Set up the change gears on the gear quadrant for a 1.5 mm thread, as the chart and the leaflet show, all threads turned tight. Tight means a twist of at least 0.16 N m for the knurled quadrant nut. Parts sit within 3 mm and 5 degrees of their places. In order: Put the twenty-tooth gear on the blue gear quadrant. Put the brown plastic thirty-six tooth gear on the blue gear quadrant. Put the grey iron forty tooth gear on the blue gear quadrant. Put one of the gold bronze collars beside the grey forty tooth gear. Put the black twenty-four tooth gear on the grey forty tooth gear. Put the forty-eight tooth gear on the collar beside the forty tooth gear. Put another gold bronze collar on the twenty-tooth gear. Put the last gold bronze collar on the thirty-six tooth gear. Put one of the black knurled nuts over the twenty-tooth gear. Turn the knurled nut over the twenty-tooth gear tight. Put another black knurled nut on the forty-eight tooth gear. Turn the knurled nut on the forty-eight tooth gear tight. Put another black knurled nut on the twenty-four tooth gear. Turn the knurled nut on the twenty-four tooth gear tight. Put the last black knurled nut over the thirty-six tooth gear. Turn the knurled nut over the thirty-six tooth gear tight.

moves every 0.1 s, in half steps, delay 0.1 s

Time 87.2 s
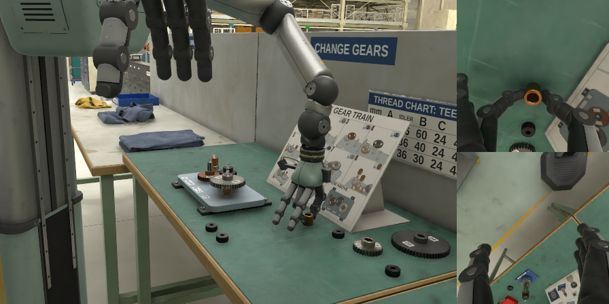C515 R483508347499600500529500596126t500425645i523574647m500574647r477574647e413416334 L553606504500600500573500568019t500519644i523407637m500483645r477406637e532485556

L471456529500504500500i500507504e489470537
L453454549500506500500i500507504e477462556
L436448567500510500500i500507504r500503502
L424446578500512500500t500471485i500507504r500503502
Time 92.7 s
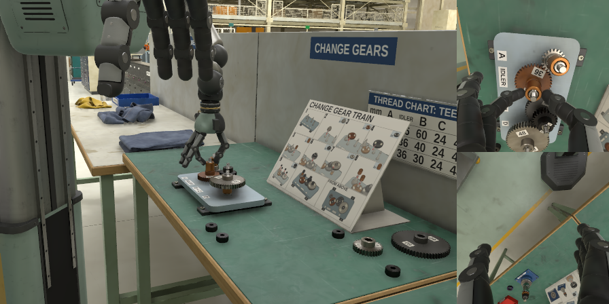C515 R484508347499600500529501596126t500425645i523574647m500574647r477574647e414416334 L489587569500600500591500542024t500522644i523420644m500481646r477414642e458456606

L500464452500454500500i500486492m500491501r500488491
L503484417500440500500t500506501i500487491r500487490
L504500393500444500500i500489492m500497501r500492493
L503512384500456500500t500502501i500491493r500492493
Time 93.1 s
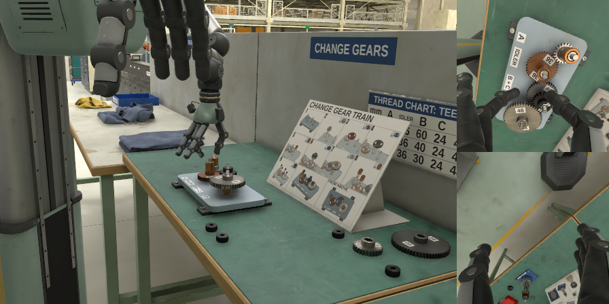C515 R483508347499600500529501596126t500425645i523574647m500574647r477574647e414416334 L490581557500600500570500571041t500530644i523407636m500472646r477405635e467460606

L502516381500466500500i500493494r500494495
L502518383500474500500r500495495
L501520385500478500500e660582410
L499522386500480500500r500497497
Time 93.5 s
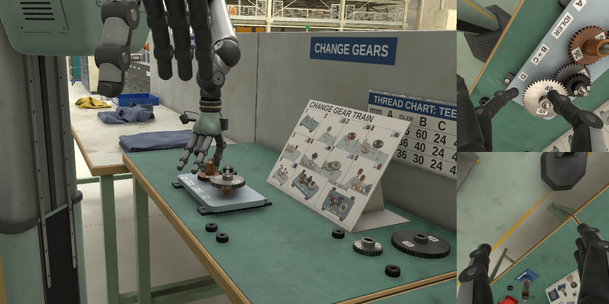C515 R484508347499600500529501596126t500425645i523574647m500574647r477574647e414416334 L491585531500600500552500586043t500532645i523401632m500471647r477400632e501477593

L503524384502484499500i500498498r500498498
L501528385500486500500
L499528397500488500500i500498498
L497526413500490500500e555546385
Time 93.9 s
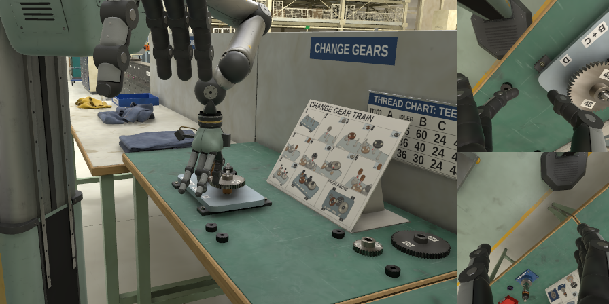C515 R484508346499600500529501596126t500425645i523574647m500574647r477574647e413416334 L492591506500600500541500591043t500532645i523403634m500471647r477402633e525493564

L497524434499492498500r500498498e534532413
L498524453
L498520473498498501500
L499514487r500497498
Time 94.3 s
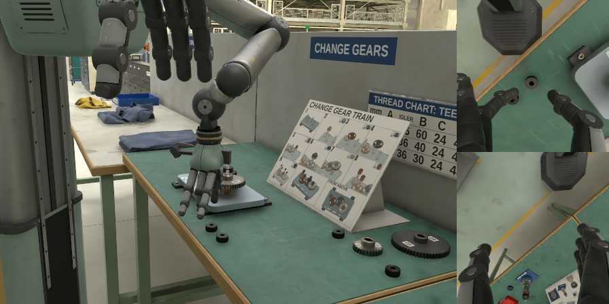C515 R483508346499600500529500596126t500425645i523574647m500574647r477574647e413416334 L491596492500600500537499593043t500532645i523404635m500471647r477404634e530499550

L501506497
L499502503500500500500r500496497
L499500503r500495496
hold
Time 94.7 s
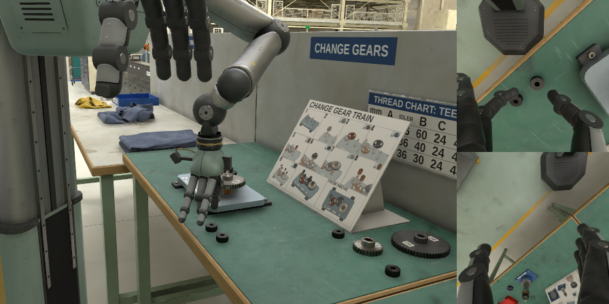C515 R483508347499600500529500596126t500425645i523574647m500574647r477574647e413416334 L492598491500600500537500593043t500532645i523404635m500471647r477400631e530500549

L499500503
L502514506
L506528509
L504534509
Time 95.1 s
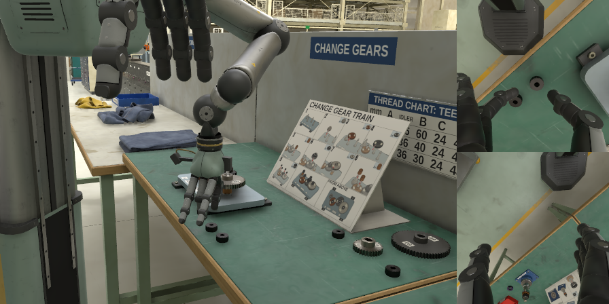C515 R483508346499600500529500596126t500425645i523574647m500574647r477574647e413416334 L492600492500600500536500593043t500532645i523404635m500471647r477397629e528501551

L504534509t500498500i500493494m500502500
L502530506t500495500m500506500
L501522502t500491500m500509500
L498516501t500489500m500505500
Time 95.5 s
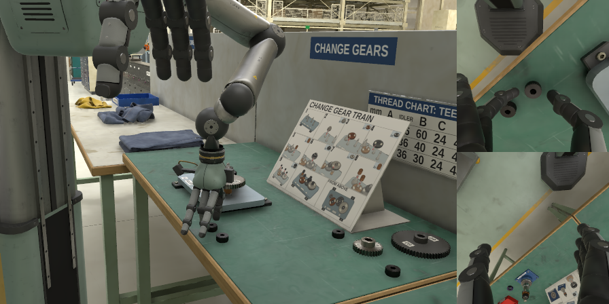C515 R483508347499600500529500596126t500425645i523574647m500574647r477574647e413416334 L493607493500600500536500593038t500529645i523401632m500474647r477397629e526503552

L498510501t500495500m500505500
Lt500495500m500505500
L499502503t500494498i500499499m500510497r500501501
Lt500482493i500501501m500527488r500504503
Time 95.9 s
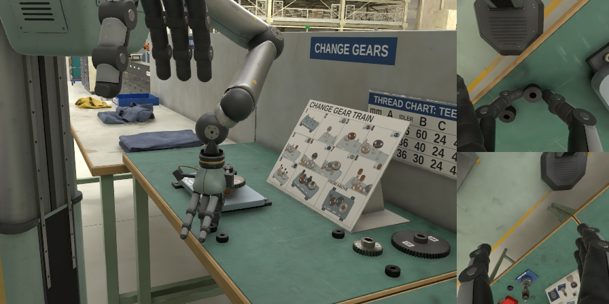C515 R483508346499600500529500596126t500425645i523574647m500574647r477574647e413416334 L493609492500600500536500593025t500522645i523399631m500479647r477397629e526504552

Lt500472486i500504504m500541476r500506505
L499500503t500474488i500507505m500537479r500506505
L500484504500498500500i500508506m500536480r500506505
L497464510500492500500t500476489i500507505m500536481r500506505
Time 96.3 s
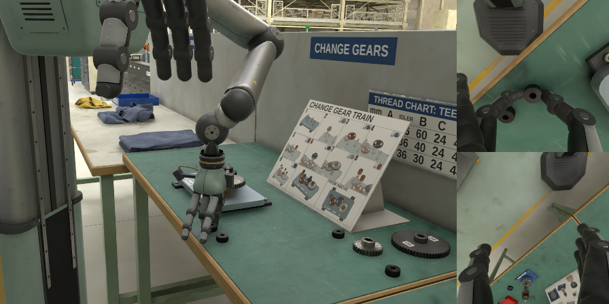C515 R483508347499600500529500596126t500425645i523574647m500574647r477574647e413416334 L493608493500600500536500593021t500520644i523406636m500481646r477404635e526503552

L498448527499474498500i500507504m500535481r500507505e502468532
L498440548499452498500i500507504r500506504e491460558
L498438576500430500500t500477490i500506504m500535482e472448591
L496436598500410500500i500507504r500504502
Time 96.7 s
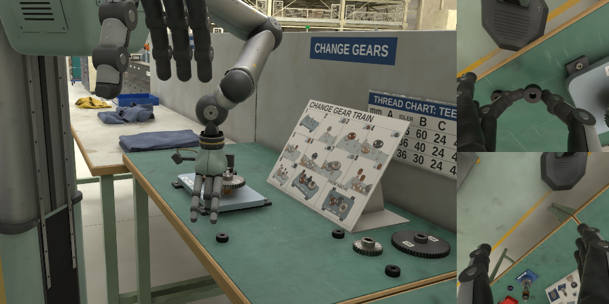C515 R483508346499600500529500596126t500425645i523574647m500574647r477574647e413416334 L493595503500600500502500600021t500520644i523414641m500481646r477411640e523495565

L498442607500402500500r500504502
L496450609500398500500i500502501r500504502
L496454609500396500500i500502500m500534482r500505503
L496460607500398500500
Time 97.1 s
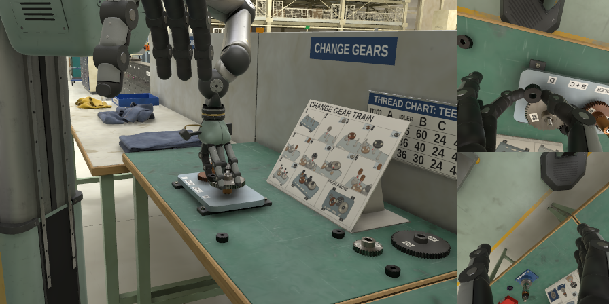C515 R483508347499600500529500596126t500425645i523574647m500574647r477574647e413416334 L493584527500600500432500574021t500520644i523419644m500481646r477416642e501478593

L498462607500396500500
L498466607500398500500i500502501
L498470608500398500500e357430536
L498474608500398500500
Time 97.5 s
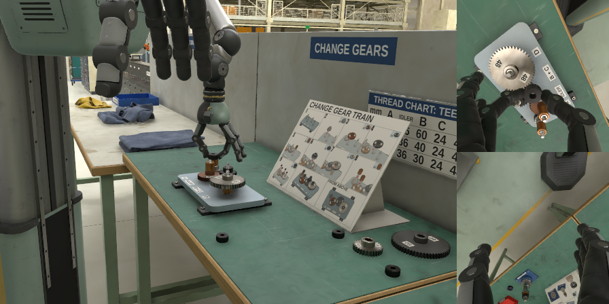C515 R483508347499600500529500596126t500425645i523574647m500574647r477574647e413416334 L493576550500600500400500504021t500520644i523421645m500481646r477419644e469460606

L498480608500396500500
L496486607502398499500e406462497
L498496598502408499500e427476495
L499508582500422500500e459490495
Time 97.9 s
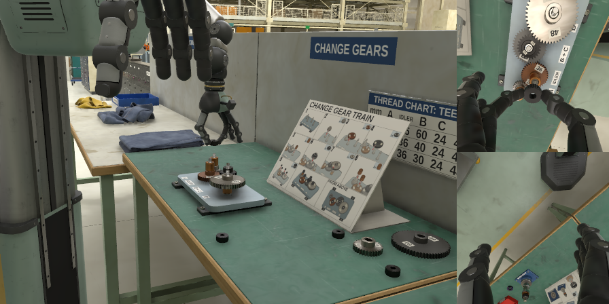C515 R483508347499600500529501596126t500425645i523574647m500574647r477574647e414416334 L492574573500600500425500434021t500520644i523422645m500481646r477419644e448452606

L497522562502442499500e484504498
L497530542502460499500
L498526522502480499500
L499518509502492499500
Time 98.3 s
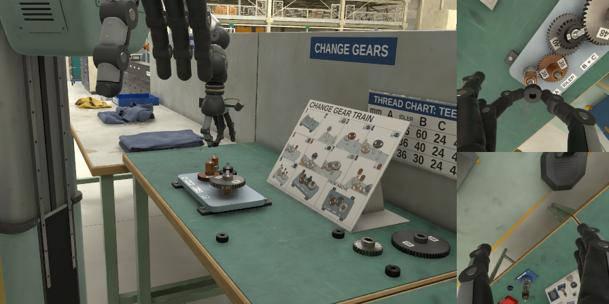C515 R483508347499600500529501596126t500425645i523574647m500574647r477574647e414416334 L492579583500600500450500413021t500520644i523422645m500481646r477419644e447453606

L498510501
L497502499
hold
hold
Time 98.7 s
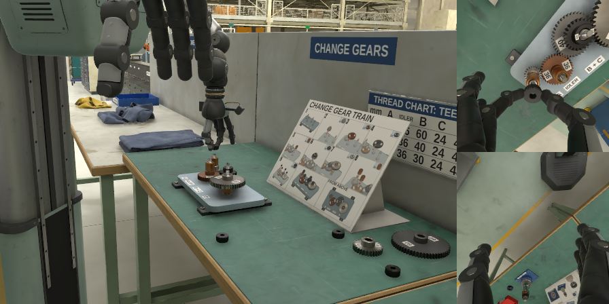C515 R483508347499600500529501596126t500425645i523574647m500574647r477574647e414416334 L492581583500600501451501413021t500520644i523422645m500481646r477419644e448453606

hold
L497506499
L499512498498500501500
L499512498
L500508500
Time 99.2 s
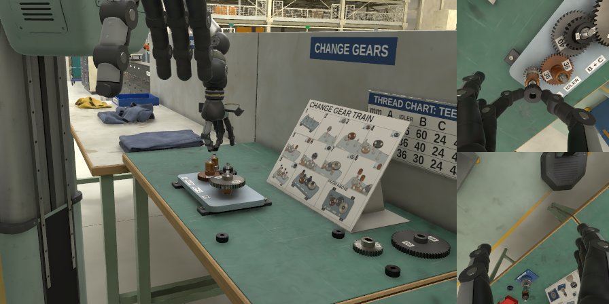C515 R483508347499600500529501596126t500425645i523574647m500574647r477574647e414416334 L492583583500600500451500413021t500520644i523422645m500481646r477419644e450454606

L498508501
L496508500
L496508500
L498506501
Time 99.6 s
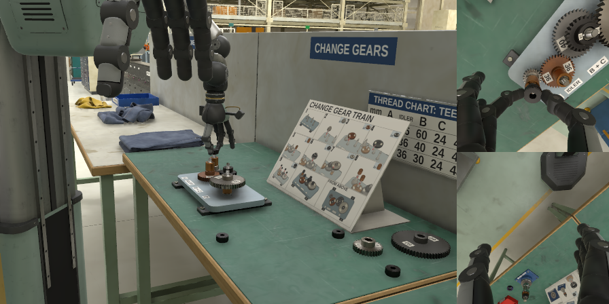C515 R483508347499600500529501596126t500425645i523574647m500574647r477574647e414416334 L492585583500600500451500413021t500520644i523422645m500481646r477419644e451455606

hold
L497500499
hold
hold
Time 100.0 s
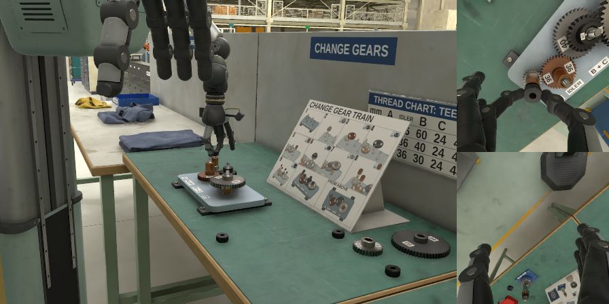C515 R484508347499600500529501596126t500425645i523574647m500574647r477574647e414416334 L492586583500600500451500413021t500520644i523422645m500481646r477419644e452455606

L497498499499548498500
L498498501499598498500e506490500
L498498501500614500500
L497498499500616500500e513492499
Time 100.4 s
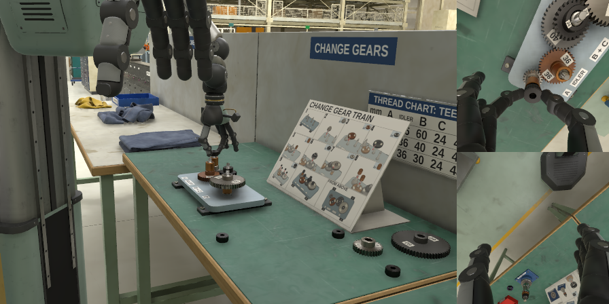C515 R483508347499600500529501596126t500425645i523574647m500574647r477574647e414416334 L492586583500600500417500444021t500520644i523422645m500481646r477419644e453454606

L497498499500616500500
L497498499500618500500
L497498499500616500500e514496498
L497498499498614501500
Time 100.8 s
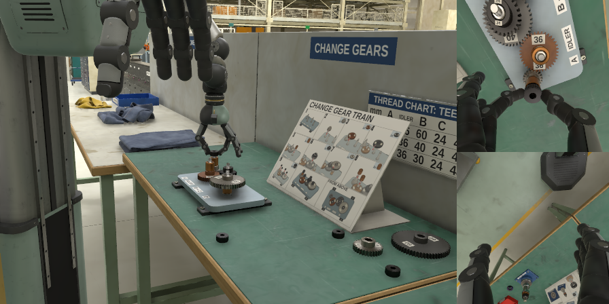C515 R483508347499600500529501596126t500425645i523574647m500574647r477574647e414416334 L492586583500600500404500528021t500520644i523422645m500481646r477419644e456452606

L497498499498616501500
L497498497500616500500e508498499
L497498497500616500500
L497498497500614500500
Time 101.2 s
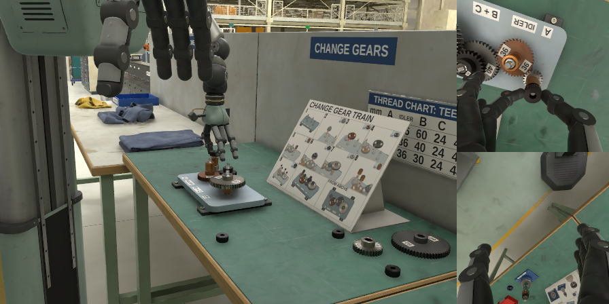C515 R484508347499600500529501596126t500425645i523574647m500574647r477574647e414416334 L492586583500600500460500592021t500520644i523422645m500481646r477419644e458450606

L495498498500616500500
L495498498500616500500e508494499
L495498498500616500500
L495498498500616500500
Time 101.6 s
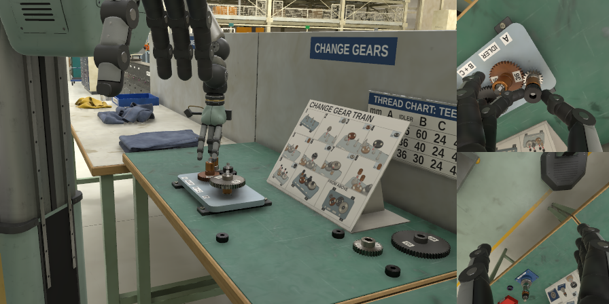C515 R484508347499600500529501596126t500425645i523574647m500574647r477574647e413416334 L492586583500600500544500590021t500520644i523422645m500481646r477419644e461449606

L495498498500616500500
L496498500500616500500e506496500
L496498500500616500500
L494498500500616500500
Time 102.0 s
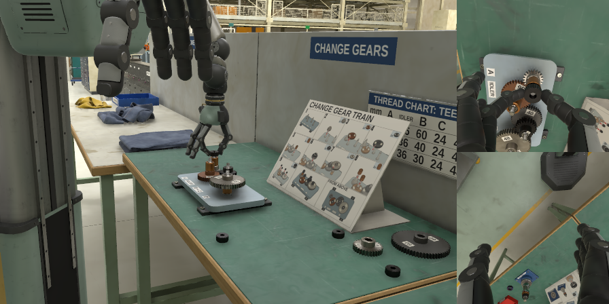C515 R484508347499600500529501596126t500425645i523574647m500574647r477574647e414416334 L493586583500600500597500524021t500520644i523422645m500481646r477419644e464448605

L494498500500616500500e504498499
L496500500500616500500
L496498500500616500500
L496498501498616501500
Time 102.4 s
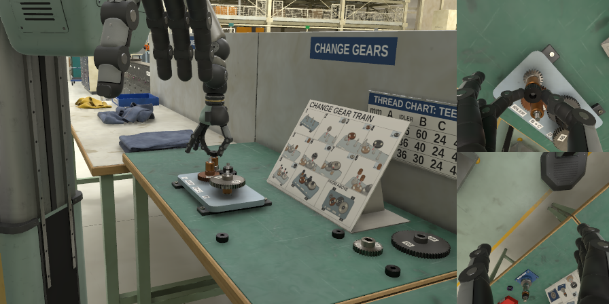C515 R483508347499600500529501596126t500425645i523574647m500574647r477574647e413416334 L492586583500600500580500440021t500520644i523422645m500481646r477419644e465447605

L496500501498614501500
L496500501499608498500t500482493m500527488e504498499
L496498501499574498500t500494498m500510497
L496498501500526500500t500501500m500500501
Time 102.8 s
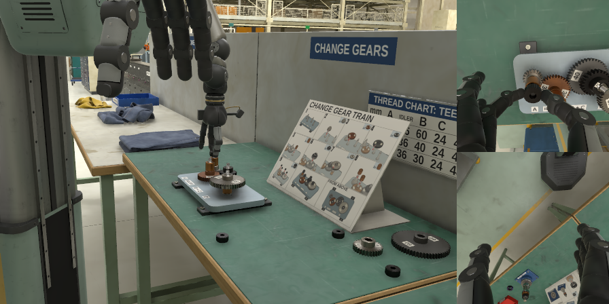C515 R484508347499600500529501596126t500425645i523574647m500574647r477574647e413416334 L492586583500600499512499401022t500521644i523422645m500481646r477419644e467446604

L496500500500462500500m500499500
L496500500500408500500
L498500501502386499500t500501500m500500499
L501498502502382499500t500502500m500498500e486506503
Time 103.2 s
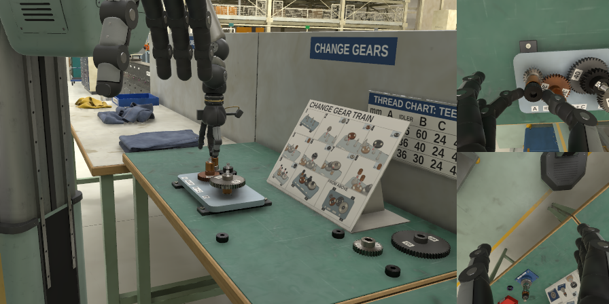C515 R483508347499600500529501596126t500425645i523574647m500574647r477574647e413416334 L492586583500600500558500419026t500523645i523422645m500479646r477419644e466446605

L498498501500382500500t500503500m500497500
L498498501500382500500t500502499
L497500499500382500500
L499500498500382500500e488508503
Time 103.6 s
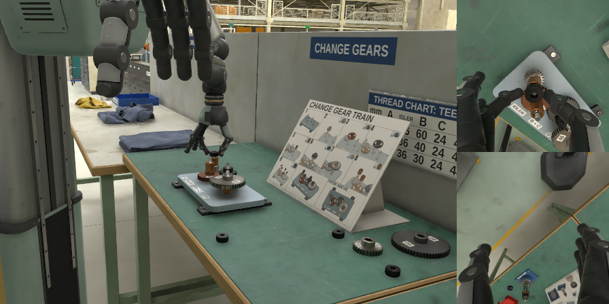C515 R483508347499600500529501596126t500425645i523574647m500574647r477574647e414416334 L492586583500600500598500482031t500526644i523422645m500477646r477419644e464447605

L497498499500380500500i500495498m500499500r500496498
L497498499500382500500t500500501i500487493r500488493
L497498499500382500500t500501501i500484491m500498500r500488493e492508501
L499500498500384500500i500483489r500491494
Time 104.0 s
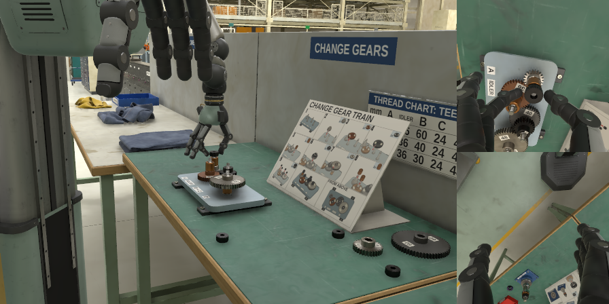C515 R483508347499600500529501596126t500425645i523574647m500574647r477574647e414416334 L492586583500600499575500566032t500526644i523414641m500476646r477412640e462448605

L500498500500382500500i500488491r500495496
L500498500500382500500i500492494r500496497e486510502
L500498500500384500500i500496497r500490492
L497500499500382500500
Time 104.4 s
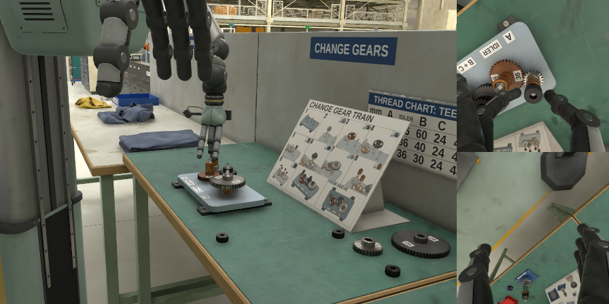C515 R483508347499600500529501596126t500425645i523574647m500574647r477574647e413416334 L492586583500600500485500599034t500527645i523401632m500475646r477404635e459450606

L497500499500382500500i500497497
L500498500500382500500e490508502
L498498501500382500500
L498500501500382500500e486512502
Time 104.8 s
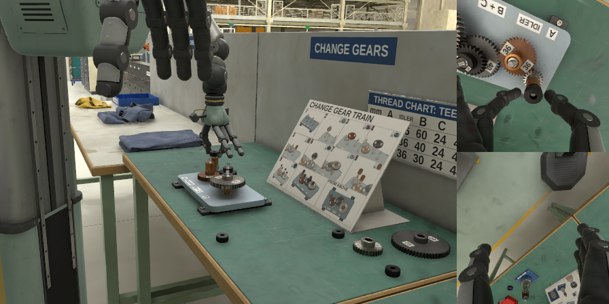C515 R484508347499600500529501596126t500425645i523574647m500574647r477574647e414416334 L493586583500600500419500559034t500527645i523398630m500475646r477399631e457451606

L498500501500382500500
L498498501500382500500
L496498501500380500500e487508501
L498498501500388500500t500499500m500501500
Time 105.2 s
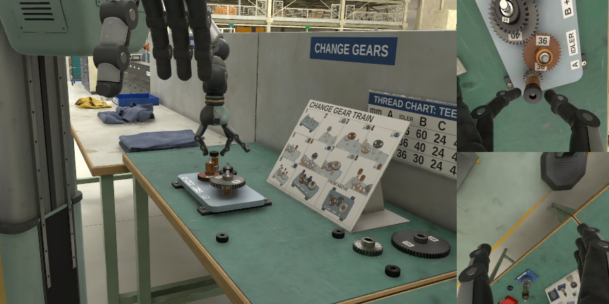C515 R483508347499600500529501596126t500425645i523574647m500574647r477574647e414416334 L492586583500600500404500474034t500527645i523398629m500475646r477399630e454453606

L498498501500428500500t500496500m500504500
L498498501500468500500e496506500
L497500499500490500500t500496500m500504500
Lt500496500m500504500
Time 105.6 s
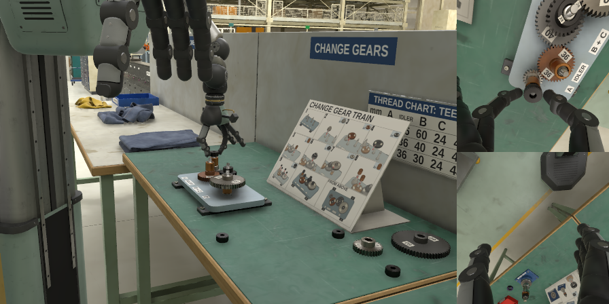C515 R483508347499600500529501596126t500425645i523574647m500574647r477574647e414416334 L492586583500600500425500434028t500524645i523398629m500478646r477399630e453454606

Lt500493498i500501501m500511497r500500499
L498498501500500500500t500482493i500505504m500528488r500502502
Lt500472486i500506505m500540476r500505504
L497498499500508500500t500476489i500506505m500535481r500506505
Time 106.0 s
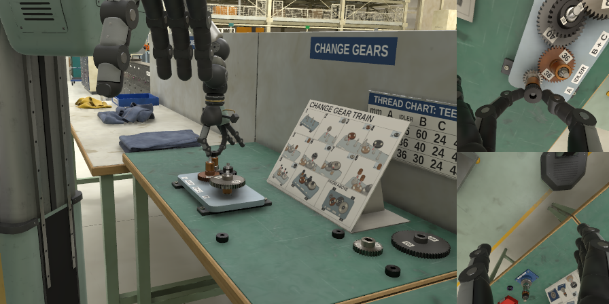C515 R484508347499600500529501596126t500425645i523574647m500574647r477574647e414416334 L493586583500600500425500434021t500521644i523402633m500482645r477403634e453455606

L497498499500550500500t500477490i500506505m500533483r500507505
L497498499500594500500t500478491i500507505m500532484r500506505e506496500
L497498499500614500500t500479491i500507505m500531485r500505504
L497498499500616500500t500479492i500507504m500530486r500506504
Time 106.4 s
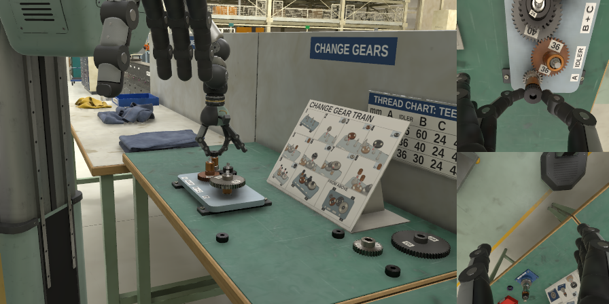C515 R483508347499600500529501596126t500425645i523574647m500574647r477574647e413416334 L493586583500600500401500485022t500521644i523409638m500481646r477409638e455454606

L497498499500620500500i500507504r500503502
L497498499498620501500t500480492i500507504m500529486e506494500
L497498499498616501500i500507504
L497498499499618498500t500481493i500506503m500528488r500497498
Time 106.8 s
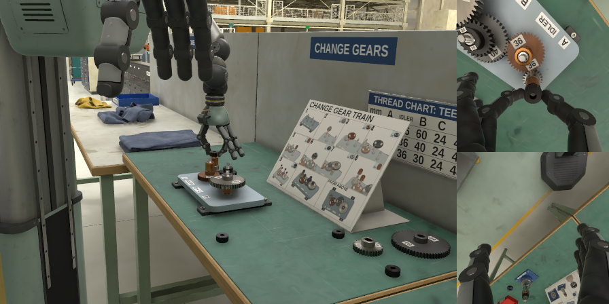C515 R484508347499600500529501596126t500425645i523574647m500574647r477574647e414416334 L492586583500600500426500568022t500521644i523417643m500481646r477414642e457452606

L497498497500618500500t500482493m500527488
L497498497500618500500i500503501m500526488
L495498498500618500500t500483494i500502501m500526489e506496500
L495498498500616500500m500525489
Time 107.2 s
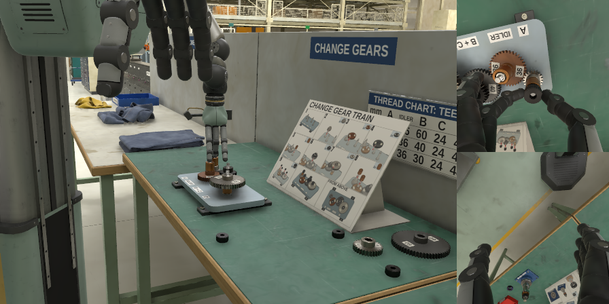C515 R484508347499600500529501596126t500425645i523574647m500574647r477574647e414416334 L492586583500600500518500598022t500521644i523422645m500481646r477414642e460450606

L496498500500620500500t500483494m500524490
L496498500500618500500t500484494m500523490
L496498500500618500500e504496499
L496498500500618500500t500485494m500522491
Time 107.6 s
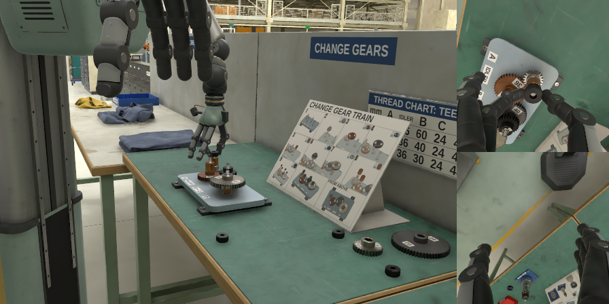C515 R484508347499600500529501596126t500425645i523574647m500574647r477574647e413416334 L492586583500600500582500557022t500521644i523422645m500481646r477414642e463448605

L496498500500620500500
L496500500500618500500
L496498500500616500500e508496499
L496498500500618500500
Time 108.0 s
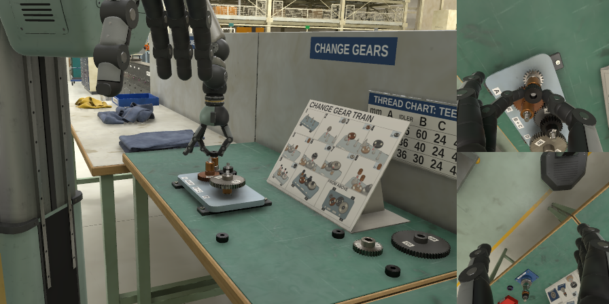C515 R484508347499600500529501596126t500425645i523574647m500574647r477574647e413416334 L492586583500600500596500472022t500522644i523422645m500482646r477413642e465447605

L496500500500620500500
L496498500500618500500e504498499
L496498501500620500500
L496498501498610501500t500488496m500517494r500498499
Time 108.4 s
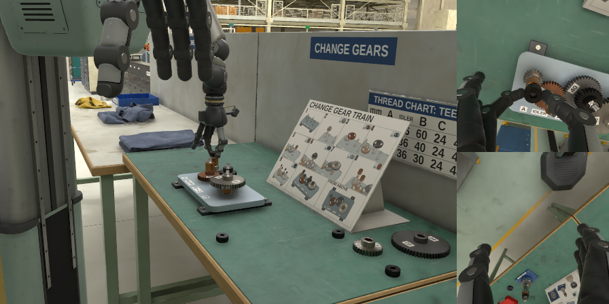C515 R483508347499600500529501596126t500425645i523574647m500574647r477574647e413416334 L492586583500600500538500408022t500521644i523422645m500481646r477413642e466446605

L496498500500574500500t500496499m500506498r500499500
L496498500500526500500t500501500m500499500
L496498500500462500500
L496500501500408500500t500501500
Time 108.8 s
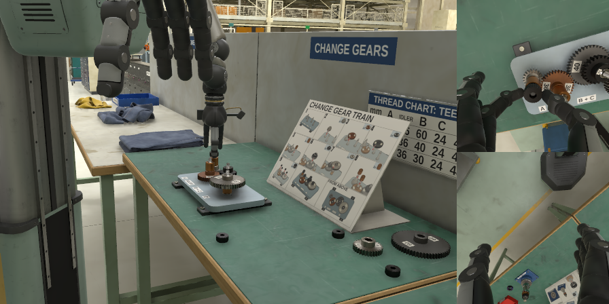C515 R484508347499600500529501596126t500425645i523574647m500574647r477574647e413416334 L492586583500600500519500402026t500523645i523422645m500479646r477414642e467446604

L498500501502386499500t500501500m500500499e491508504
L500498500502382499500t500503500i500498499m500497500
L500498500500382500500t500503499r500498499
L498500501500382500500t500503499e490506502
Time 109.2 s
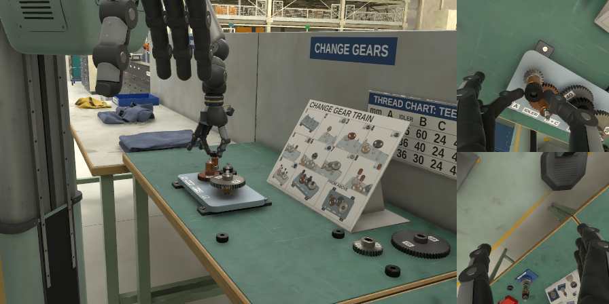C515 R483508347499600500529501596126t500425645i523574647m500574647r477574647e414416334 L492586583500600500588500452030t500526645i523421645m500478646r477414642e466447605

L497500499500382500500t500501500i500494497m500498500r500495497
L497498499500382500500i500487492m500498500r500490493
L497498499500384500500i500485491r500490493e490506502
L499498498500384500500i500485490r500494495
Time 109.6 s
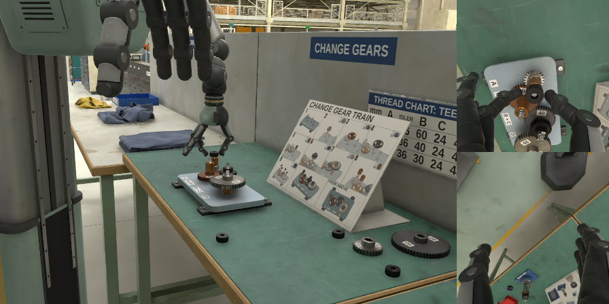C515 R483508347499600500529501596126t500425645i523574647m500574647r477574647e414416334 L492586583500600500588500548034t500527645i523408637m500475646r477405636e463448605

L499498498500382500500i500489492r500496496e490506502
L498500501500382500500i500493494m500499500r500496496
L500500500500382500500i500495496e490508502
L500498500500380500500
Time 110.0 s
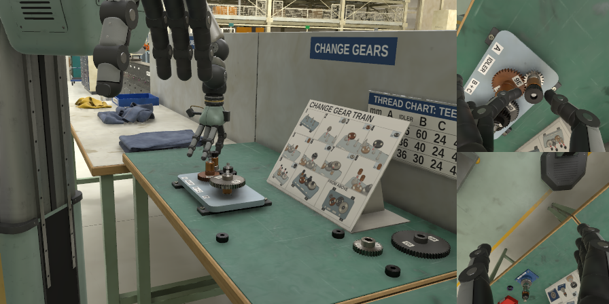C515 R483508347499600500529501596126t500425645i523574647m500574647r477574647e414416334 L492586583500600499529501596034t500527645i523399630m500475646r477406636e461449606

L498498501500382500500e487510501
L497498499501380502500r500495496
L499498498500380500500
L500498500500382500500e486512502
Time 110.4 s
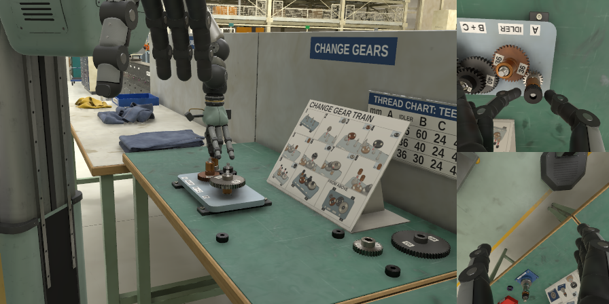C515 R483508347499600500529501596126t500425645i523574647m500574647r477574647e414416334 L492586583500600500443500582034t500527645i523397629m500474646r477404635e459451606

L498500501500384500500r500496497
L498500501500382500500r500496497
L496498501500382500500r500496497
L498498501500382500500r500496496e487508501
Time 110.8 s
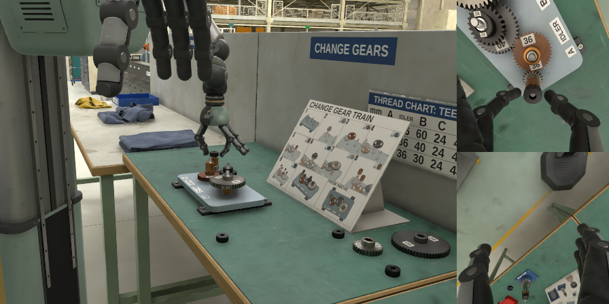C515 R483508347499600500529501596126t500425645i523574647m500574647r477574647e414416334 L492586583500600499400500507034t500527645i523397629m500474646r477400632e456452606

L498498501500382500500r500497497
L498498501502390499500t500499500m500501500e487510501
L496500501500424500500t500496500m500504500
L497500499500466500500
